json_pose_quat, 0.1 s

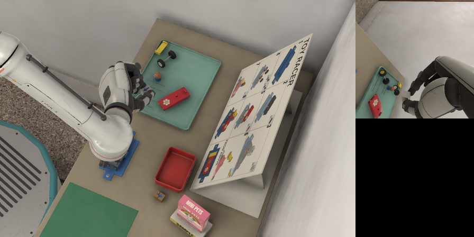R 458 -446 140, 82 -14 -56, 17 99 0, 1, tips 30 47 177, 30 81 179, 7 57 90, -14 54 84, -30 54 77. Camera -96 -945 1328, 40 28 -88, 64 -77 5
{"arm": {"position": [0.458, -0.446, 0.140], "rotation": [0.469, 0.074, 0.879, -0.039], "gripper": 0.001, "thumb": [0.030, 0.047, 0.177], "index": [0.030, 0.081, 0.179], "middle": [0.007, 0.057, 0.090], "ring": [-0.014, 0.054, 0.084], "little": [-0.030, 0.054, 0.077]}}

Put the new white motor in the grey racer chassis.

{"arm": {"position": [0.397, -0.459, 0.133], "rotation": [0.471, -0.014, 0.882, 0.009], "gripper": 0.000, "thumb": [0.030, 0.055, 0.175], "index": [0.030, 0.072, 0.176], "middle": [0.007, 0.058, 0.091], "little": [-0.030, 0.054, 0.078]}}
